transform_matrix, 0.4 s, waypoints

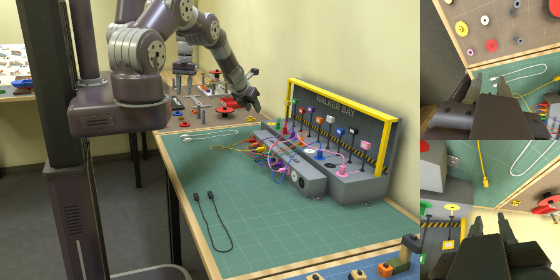R 545 244 126, 55 38 -74, -58 81 -2, 36. L 292 418 175, -8 -3 -100, 89 -45 -5, 36. Base. Camera -3 -980 531, 26 89 -38, 96 -28 -1
right matrix: -0.598 -0.582 0.551 0.545 -0.443 0.813 0.378 0.244 -0.668 -0.018 -0.744 0.126; gripper: 0.036
left matrix: 0.445 0.892 -0.075 0.292 0.893 -0.448 -0.032 0.418 -0.062 -0.053 -0.997 0.175; gripper: 0.036
base: 0.000 0.000 0.000

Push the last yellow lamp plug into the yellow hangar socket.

right matrix: -0.607 -0.569 0.554 0.545 -0.415 0.822 0.390 0.247 -0.678 0.007 -0.735 0.109
